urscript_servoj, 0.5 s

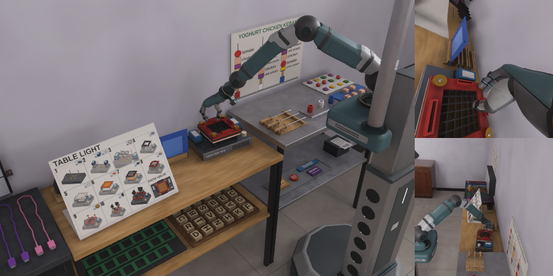R joints -39 53 84 3 -11, 585 436 147, 11 -5 -99, 68 74 4, 31, tips 15 24 125, 24 70 126, 6 70 125. Torso joints 733. Base. Camera -704 1293 1033, 71 -46 -54, -56 -83 -3
servoj([-0.6808, 0.9313, 1.4724, 0.0467, -0.1856])
rq_move(172)
set_thumb([0.015, 0.024, 0.125])
set_index([0.024, 0.070, 0.126])
set_middle([0.006, 0.070, 0.125])
set_torso([0.733])
set_base([0.000, 0.000, 0.0000])

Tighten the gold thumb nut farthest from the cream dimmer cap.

servoj([-0.6957, 1.0787, 1.1949, 0.1823, -0.4794])
rq_move(171)
set_thumb([0.015, 0.023, 0.125])
set_index([0.024, 0.071, 0.126])
set_middle([0.007, 0.070, 0.125])
